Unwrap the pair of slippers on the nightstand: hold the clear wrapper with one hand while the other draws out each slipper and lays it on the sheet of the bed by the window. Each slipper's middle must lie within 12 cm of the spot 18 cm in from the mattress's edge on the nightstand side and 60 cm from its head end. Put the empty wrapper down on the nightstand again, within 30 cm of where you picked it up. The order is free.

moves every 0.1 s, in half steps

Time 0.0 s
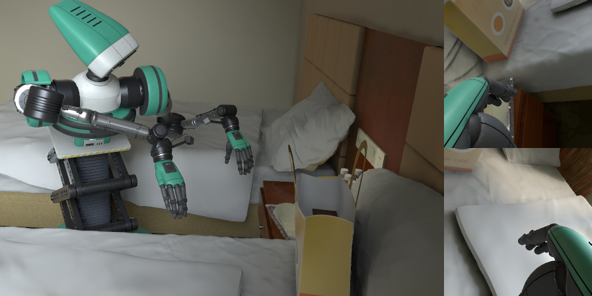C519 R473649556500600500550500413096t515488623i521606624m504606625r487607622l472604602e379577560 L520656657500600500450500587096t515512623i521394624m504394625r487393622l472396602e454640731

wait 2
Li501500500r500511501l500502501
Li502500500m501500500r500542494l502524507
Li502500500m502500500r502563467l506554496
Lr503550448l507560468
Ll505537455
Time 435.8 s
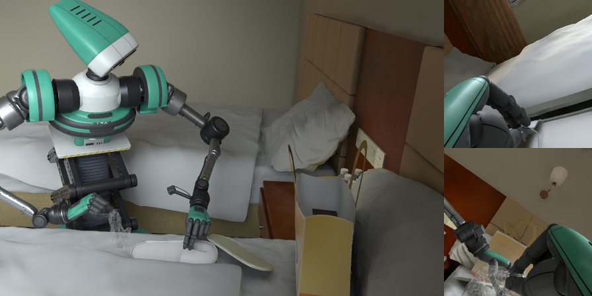C519 R419672581591541508542409500000t515537626i517550625m507545563r490543556l478542551e298628581 L483687562483583446483551584000t513460624i523449626m506447625r490457556l478458551e500630686

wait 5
L500498498
hold
hold
hold
hold
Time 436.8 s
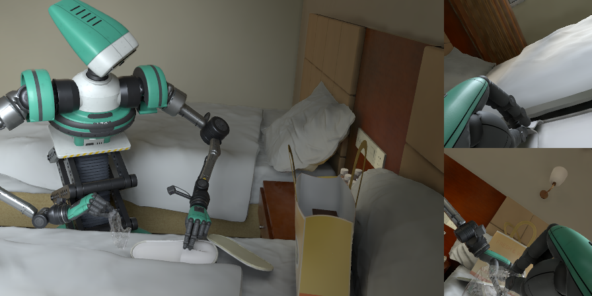C519 R419672581591541508542409500000t515537626i517550625m507545563r490543556l478542551e298629581 L483687561483583446483551584000t513460624i523449626m506447625r490457556l478458551e500630686

L498506502
L498512502
L498514502
L500514502
L503512504
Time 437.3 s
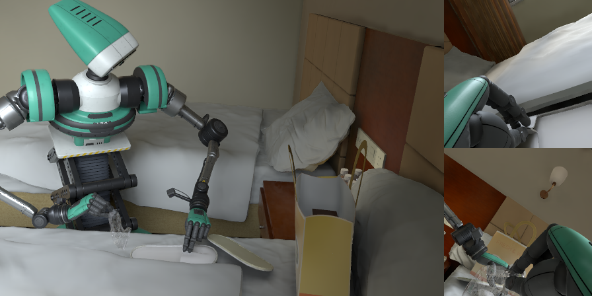C519 R419672581591541508542409500000t515537626i517550625m507545563r490543556l478542551e298629581 L482689562483583446483551584000t513460624i523449626m506447625r490457556l478458551e498632686

L507506503
L510504500
L514500498
L516500500
L516498500
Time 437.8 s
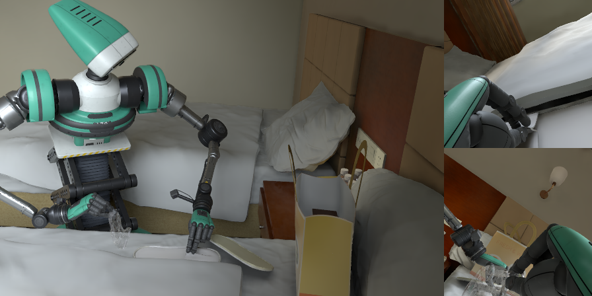C519 R419672581591541508542409500000t515537626i517550625m507545563r490543556l478542551e298628581 L486690562483583446483551584000t513460624i523449626m506446625r490457556l478458551e498633686

L516500500
L516498500
L514500500
L514500500
hold
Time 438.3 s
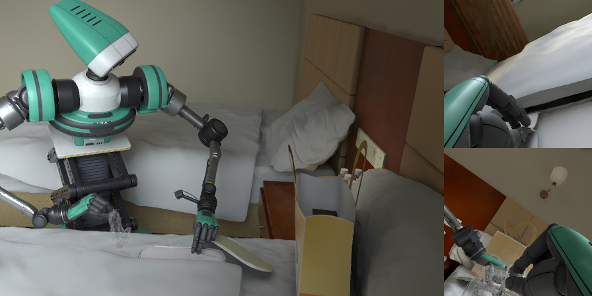C519 R419672581591541508542409500000t515537626i517550625m507545563r490543556l478542551e298629581 L489690562483583446483552584000t513460624i523449626m506446625r490457556l478458551e498633686

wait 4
L500500502
hold
hold
hold
L506500501
L510500500
L514500500
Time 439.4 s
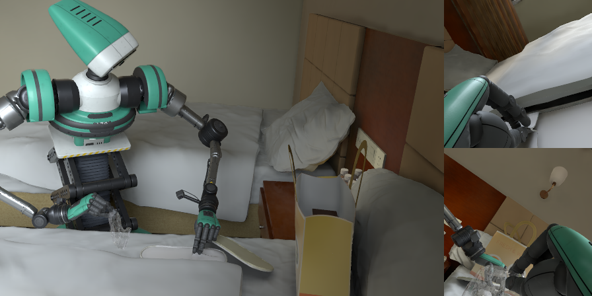C519 R419672581591541508542409500000t515537626i517550625m507545563r490543556l478542551e298629581 L490691562483583446483551584000t513460624i523449626m506446625r490457556l478458551e498632686

L514500500
L514500500
L514500500
L514498500
L514500500
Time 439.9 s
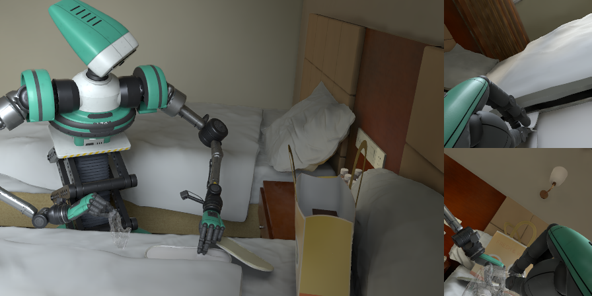C519 R419672581591541508542409500000t515537626i517550625m507545563r490543556l478542551e298629581 L494691562483583446483551584000t513460624i523449626m506446625r490457556l478458551e498632686

L508500501
hold
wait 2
L500498500t504484494i499508497m499507496r500500501l500500501
L500496500t503497498i500498499m500498499r500502503l500500503
L500494500t502511500i500486500m500488500r500502506l500501505
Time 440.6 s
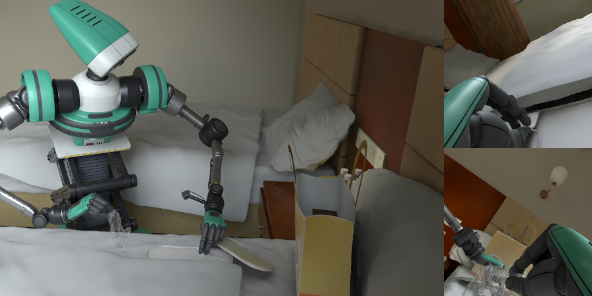C519 R419672581591541508542409500000t515537626i517550625m507545563r490543556l478542551e298629581 L495691562483583446483551584000t513460624i524448626m506445625r490458557l478458552e498632686

L500494500t502516501i500483501m501485500r500502508l501502504
L500494500t501518501i500484500m500487501l500501503
L500494500i500492500r500500504
L500494500t500503500i500498499m500498500l500500502
hold
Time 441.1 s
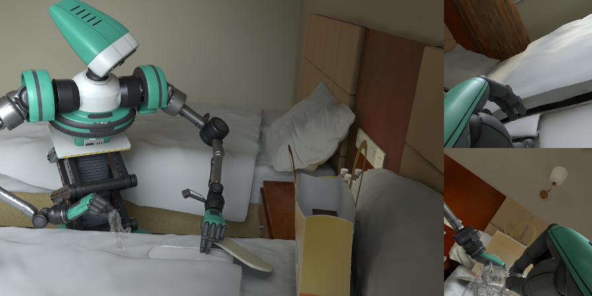C519 R419672581591541508542409500000t515537626i517550625m507545563r490543556l478542551e298629581 L495689562484583446483552584034t515478624i524430625m506430625r490460565l478460557e499631686

L500496500t500498500r500500501
L498494500l500500501
L498488500
L498484500l501501502
L498478500
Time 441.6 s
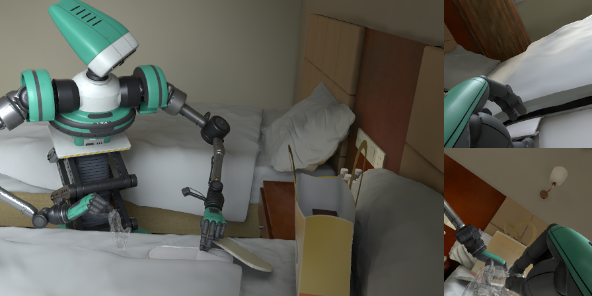C519 R419672581591541508542409500000t515537626i517550625m507545563r490543556l478542551e298629581 L495687562483583446483551584031t515476624i524430625m506430625r490460566l478460559e500629686

L496476501
L496476501
L496476501
L494474501
L492472503502500502500
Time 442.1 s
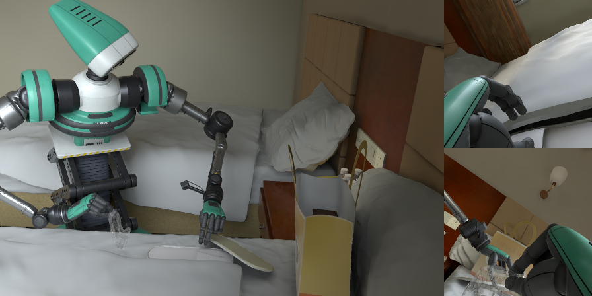C519 R419672581591541508542409500000t515537626i517550625m507545563r490543556l478542551e298629581 L494681562483583446483551584031t515476624i524430625m506430625r490460566l479461560e503624687

L487466508505496507500e524452498
L482462515508494511500e528438500
L479460520510494513500e525434502
L479458521512494512500e519438505
L481460521512496512500
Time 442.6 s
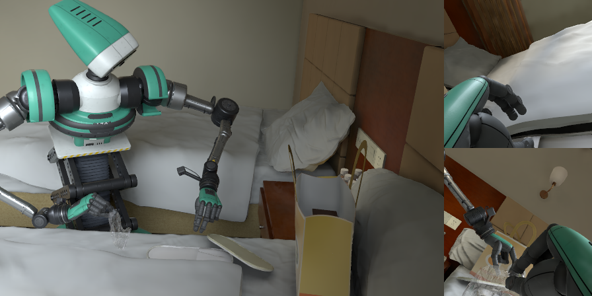C519 R420671581591541508542409500000t515537626i517550625m507545563r490543556l478542551e298629581 L489671566479585451474544586031t515476624i524430625m506430625r490460566l479461560e509609687

L483468519512496512500
L490480512
L495492505
hold
hold
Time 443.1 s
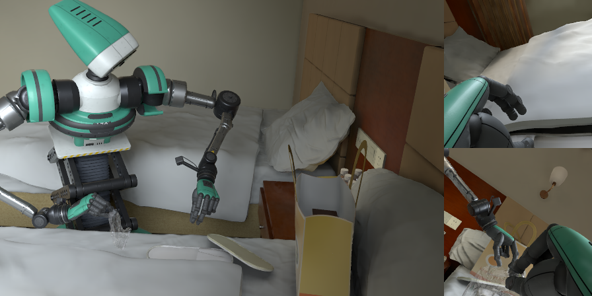C519 R419672581591541508542409500000t515537626i517550625m507545563r490543556l478542551e298629581 L487667569475586455471537588031t515476624i524430625m506430625r490460566l479461560e510604688

hold
hold
R504490499 L497494505499494506500t500506500i500493500m500494500
R510480500 L495486507496488513500t500512500i500488500m500488500
R516472500 L492482511495486517500t500517500i500484500m500484500
R518468501 L492482511493484517500t500514500i500486500m500487500
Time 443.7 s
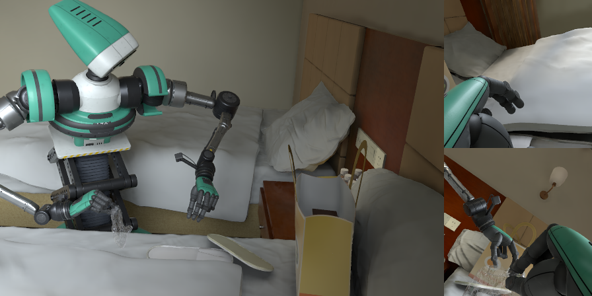C519 R422667581591542508542409500000t515537626i517550625m507545563r490543556l478542551e298628581 L485664570471582451460537584059t515490624i524416625m506416625r490460566l479461560e510605691

R520464501 L492480511493484517500t500509500m500492500
R520464501 L492480511493484519500
R518464499 L492480511493484519500
R520464499 L490482512493482519500
R522466497500502498500 L490482512493482517500
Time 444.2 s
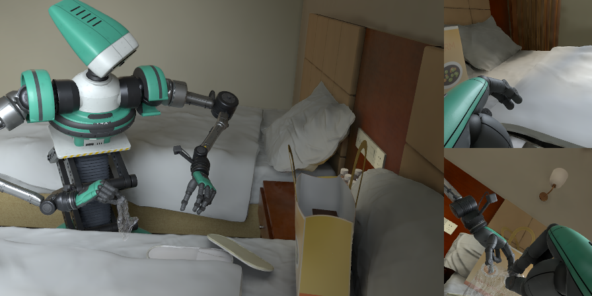C519 R427658581591541507542409500000t515537626i517550625m507545563r490543556l478542551e298627579 L483659573466573441442534574071t515496624i524410625m506410625r490460566l479461560e508606696

R523468494 L490482512493484517500
R527474490500504500500 L490480512493484519500
R532478483 L490480512493484519500
R535484476500506502500 L490482512493484519500
R536488472500508502500 L491482509493484517500
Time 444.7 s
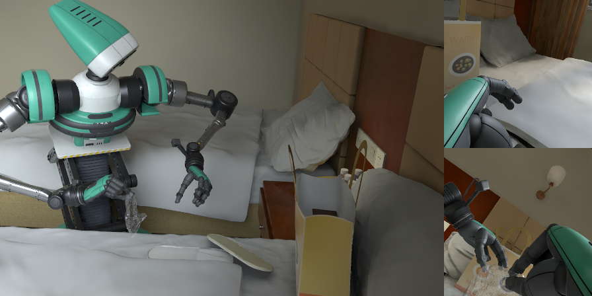C519 R435653576591542504542409498000t515537626i517550625m507545563r490543556l478542551e302630578 L480654576464563431426527562071t515496624i524410625m506410625r490460566l479461560e507606700

R538490472500508500500 L489480510493484517500
R538490470500508500500 L490480512495484519500
R538488470500508500500 L490482512495484519500
R538490472500508502500 L490482512493484517500
R538490470500508502500 L489484510493484517500
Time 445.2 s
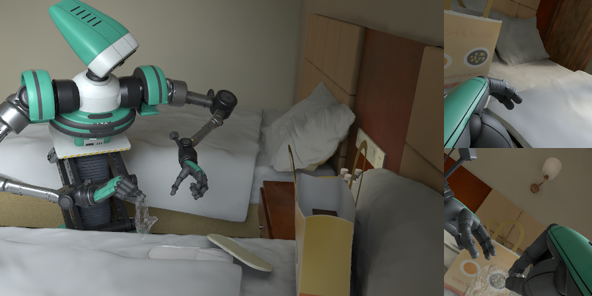C519 R446650568590543498542410495000t515537626i517550625m507545563r490543556l478542551e310637578 L478648578466553422415517549071t515496624i524410625m506410625r490460566l479461560e507606701

R538490470500508502500 L491484507494486515500
R538488470500508500500 L493490505
R538490472500508500500 L496496503498498502500
R538488472500508502500
R538490472500508502500
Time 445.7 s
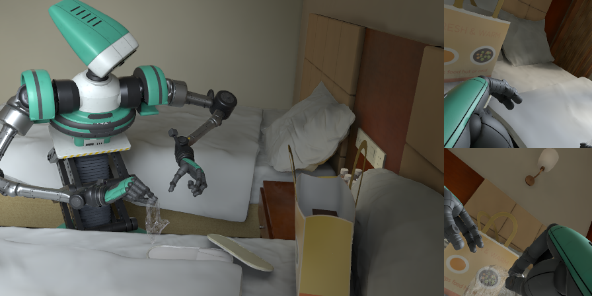C519 R456648560590544492543410492000t515537626i517550625m507545563r490543556l478542551e319643578 L477647579467549419411514544071t515496624i524410625m506410625r490460566l479461560e507606701

R538488470500508500500
R536490472502508500500
R531492477500508502500
R524494482500506502500
R513494490
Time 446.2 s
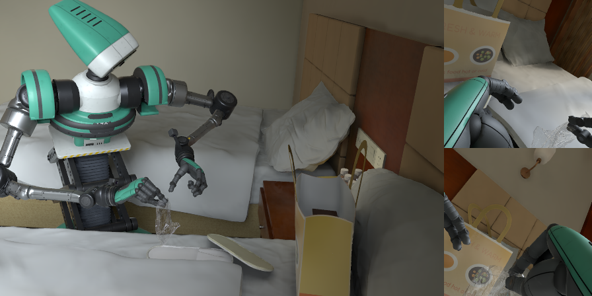C519 R464646554589544487543410489000t515537626i517550625m507545563r490543556l478542551e329647579 L477647579467549419411514544071t515496624i524410625m506410625r490460566l479461560e507606701

hold
hold
hold
L496504490t500496500i500504500m500503500
R500500500 L491510481t500494500i500506500m500505500
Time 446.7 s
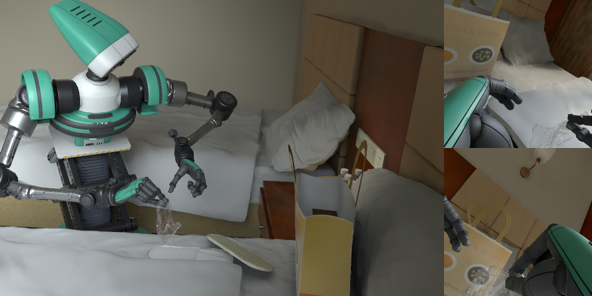C519 R464645554589544487543410489000t515537626i517550625m507545563r490543556l478542551e329647579 L476647577467549419411514544067t515494624i524412625m506412625r490460566l479461560e507607701

L488512474t500494500i500506500m500505500
L488512474t500498500i500502500m500501500e501522469
L488512476t500491500i500504500m500504499r500500498l500500499
L488512476t500498500i500502500m500501500r500500499l500500499
L488514476t500492500i500505500m500505500r500500498l500500499
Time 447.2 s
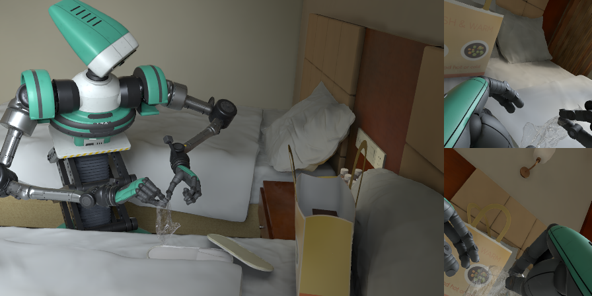C519 R464646554589544487543410489000t515537626i517550625m507545563r490543556l478542551e329647579 L473651571467549419412514544054t515486624i524418625m506417625r490460565l479461559e507614693

L488514474t500503500i500499500m500500501r500500501l500500501
L488512474
L488512474m500498500
L488512476
L488512476
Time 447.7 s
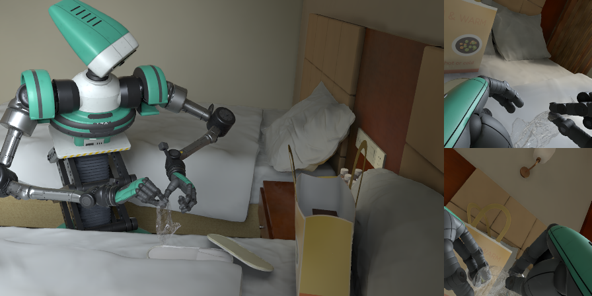C519 R464646554589544487543410489000t515537626i517550625m507545563r490543556l478542551e329647579 L470655564467549419412514544057t515489624i524417625m506417625r490460566l479461560e505620686

L488512476
L488512474
L488512476
L490510477
L494506487
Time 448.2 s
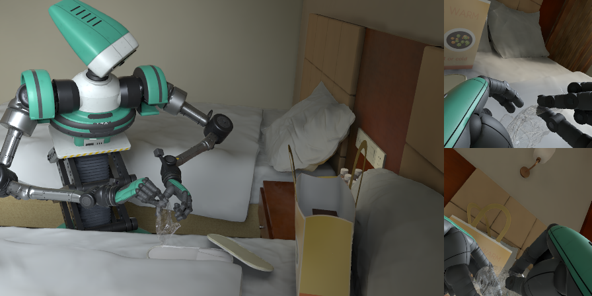C519 R464646554589544487543410489000t515537626i517550625m507545563r490543556l478542551e329647579 L467658557467549419412514545057t515489624i524417625m506417625r490460566l479461560e503625680

hold
L498498500
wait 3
Lt500494500i500505500m500505500
hold
Li500505500m500505500
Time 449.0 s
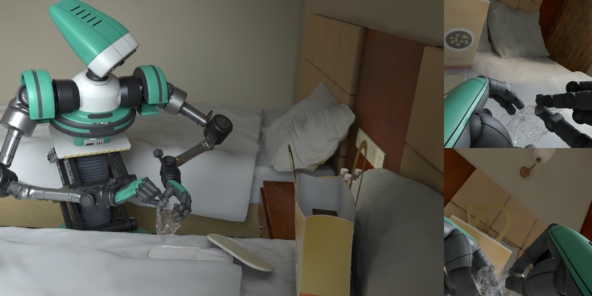C519 R464646554589544487543410489000t515537626i517550625m507545563r490543556l478542551e329647579 L467658557467549419411514544048t515484624i524422625m506421625r490460566l479461560e503626679

Lt500496500i500505500m500505500
Lt500496500i500505500m500505500
Li500505500m500505500
Lt500496500i500504500m500505500
Lt500496500i500504500m500505500
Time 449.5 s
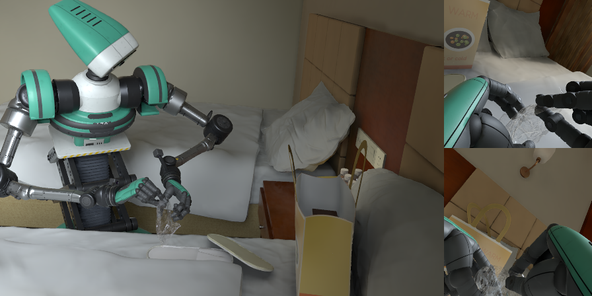C519 R464646554589544487543410489000t515537626i517550625m507545563r490543556l478542551e329647579 L467658557467549419411514544035t516479624i524429625m506429625r490460566l479461560e503626679

Lt500496500i500504500m500505500
Lt499496500i500504500m500505500
Lt499496500i500504500m500505500
Lt500496500i500504500m500505500
Lt500495500i500504500m500505500
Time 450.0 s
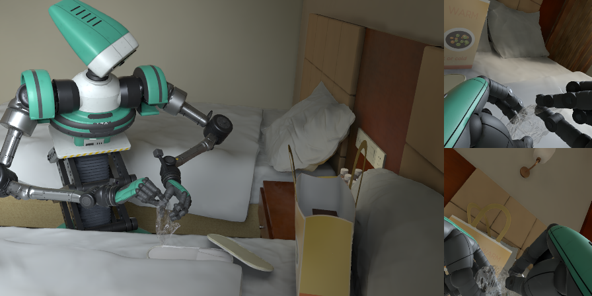C519 R464646554589544487543410489000t515537626i517550625m507545563r490543556l478542551e329647579 L467658557467549419411514544022t515473624i524435625m506437625r490460566l479461560e503626679

Lt500495500i500504500m500505500
Lt500495500i500504500m500505500
Lt500495500i500504500m500505500
Lt500495500i500505500m500506500
Lt500495500i500505500m500506500
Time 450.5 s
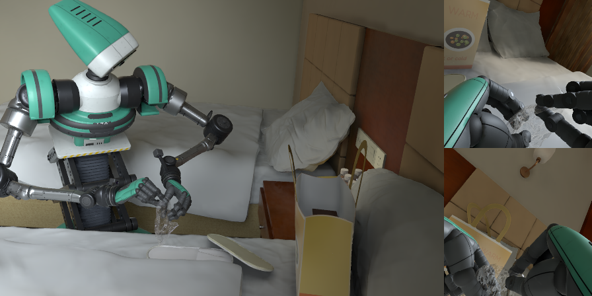C519 R464646554589544487543410489000t515537626i517550625m507545563r490543556l478542551e329647579 L467658557467549419411514544009t515466625i524441625m506444626r490460566l479461560e503626679

Lt500495500i500505500m500506500
Lt500495500i500505500m500506500
Lt500495500i500505500m500506500
Lt500494500i500506500
Lt500492499i500506499
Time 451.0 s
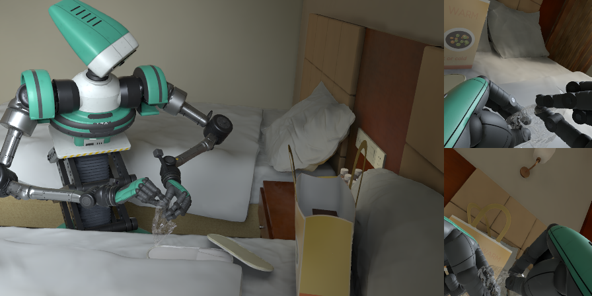C519 R464646554589544487543410489000t515537626i517550625m507545563r490543556l478542551e329647579 L467658557467549419411514544000t515463626i525448626m507450628r490460566l479461560e503626679

Lt500494498i499503499m499504498
L500500500t500487496i498506498m499508496r500500499l500500499
Lt501480493i497508497m499511494r500500497l500500497
Lt502477491i497510496m499512493l501500497
Li497510496r500500497
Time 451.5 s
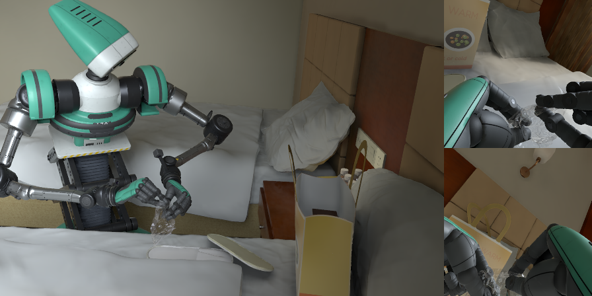C519 R464646554589544487543411489000t515537626i517550625m507545563r490543556l478542551e329647579 L467658557467549419411514544000t516462626i524449626m509450627r490460563l479461557e503626679

Lt501477491r500500497l501499498
Ll500500498
Lr500500497l500500498
Lr500500497l500500498
Ll500499498
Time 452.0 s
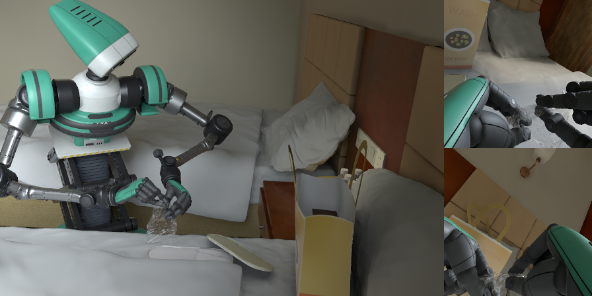C519 R464646554589544487543410489000t515537626i517550625m507545563r490543556l478542551e329647579 L467658557467549419411514544000t516462626i524449626m509450627r491460559l479460554e503626679

Lr500499497l500499498
Ll500499498
hold
Lr499499499l500499499
Ll500499499
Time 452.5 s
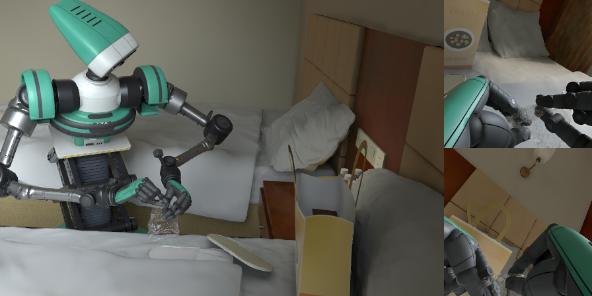C519 R464646554589544487543410489000t515537626i517550625m507545563r490543556l478542551e329647579 L467658557467549419411514544000t516462626i524449626m509449627r490459557l478458551e503626679

Lr499498499
hold
hold
hold
hold
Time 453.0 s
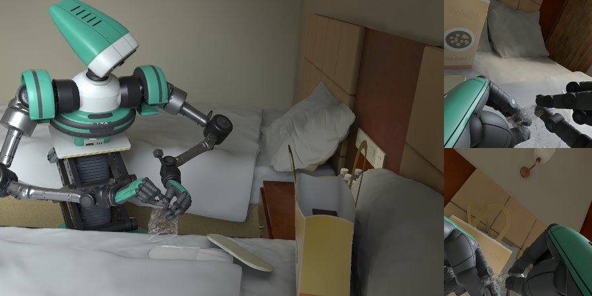C519 R464646554589544487543410489000t515537626i517550625m507545563r490543556l478542551e329647579 L467658557467549419411514544000t515462625i524449626m509449627r490457556l478458551e503626679

hold
hold
hold
hold
hold
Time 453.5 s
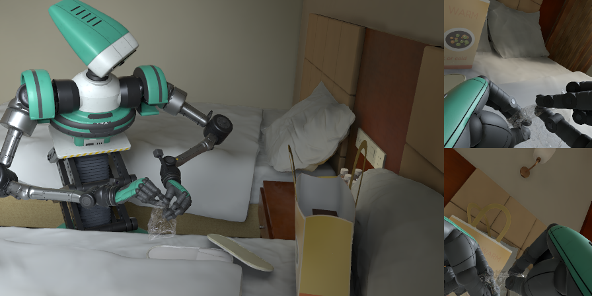C519 R464646554589544487543410489000t515537626i517550625m507545563r490543556l478542551e329647579 L467658557467549419411514544000t515462625i524449626m509449627r490457556l478458551e503626679

hold
hold
hold
hold
hold
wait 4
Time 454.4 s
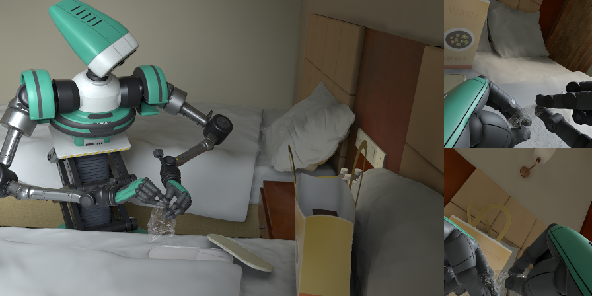C519 R464646554589544487543410489000t515537626i517550625m507545563r490543556l478542551e329647579 L467658557467549419411514544000t515462625i524449626m509449627r490457556l478458551e503626679

hold
hold
hold
hold
hold
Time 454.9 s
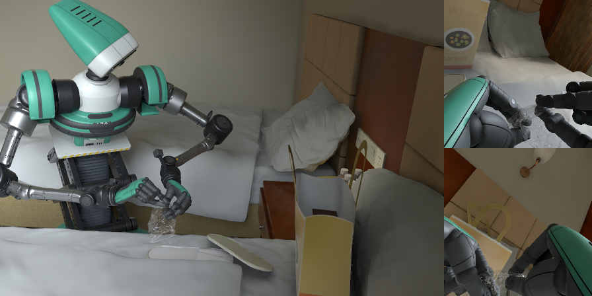C519 R464646554589544487543410489000t515537626i517550625m507545563r490543556l478542551e329647579 L467658557467549419411514544000t515462625i524449626m509449627r490457556l478458551e503626679

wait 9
R500496500
R502494500t501516494i501488495m500500501r500500501l500499501
R504492499t500499498i499506500m500499506r500497503l500500503
R504490499t500483499i498523501m500499509r500498506l501498507
R502490500t500479499i498528500m500501507r500499508l501499504
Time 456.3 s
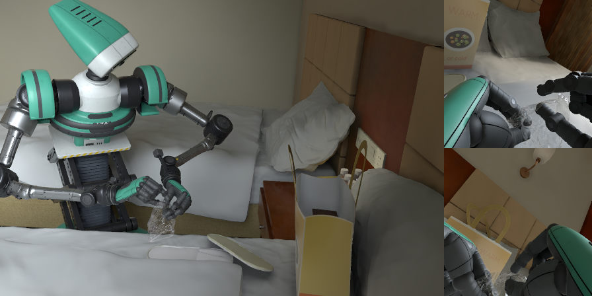C519 R465644554589544487543410489002t515533624i516557625m507544568r490540559l478541554e330647579 L467658557467549419411514544000t515462625i524449626m509449627r490457556l478458551e503626679

R500494500t500481500m500501504l500499502
R492496501t500492500i500509499m499500502r500500504l500500502
R482496503m500499503
R477496506m500499502
R477494506
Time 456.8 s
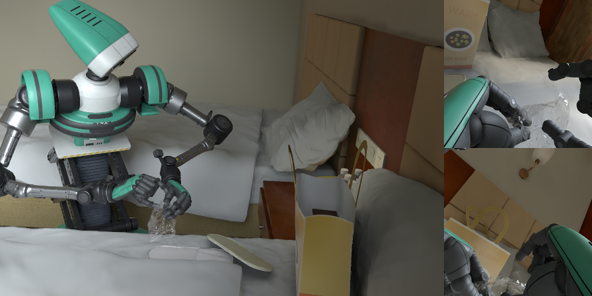C519 R461643554589544487543410489030t515516624i515578625m506544574r490540566l478540558e327646579 L467658557467549419411514544000t515462625i524449626m509449627r490457556l478458551e503626679

R477496506l500499501
R474496504
R470496503
R468494503l501500500
R460496500
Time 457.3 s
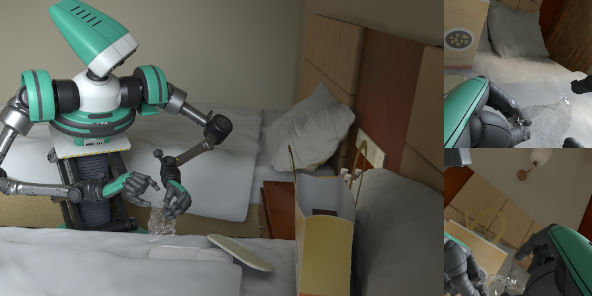C519 R454642555589544487543411489030t515516625i515578625m506544574r490540566l479539559e320645581 L467658557467549419411514544000t515462625i524450626m509449627r490457556l478458551e503626679

R451500498
R446498494
R444498495
R444498495
R444500495
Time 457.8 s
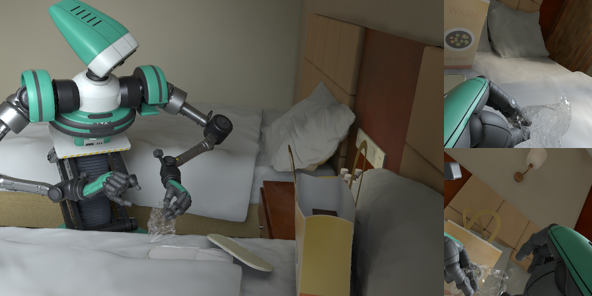C519 R440642554589544487543410489030t515516625i515578625m506544574r490540566l479539559e307637581 L467658557467549419411514544000t515462625i524450626m509449627r490457556l478458551e503626679

R448500494
R455500495
R471498498
hold
hold
hold
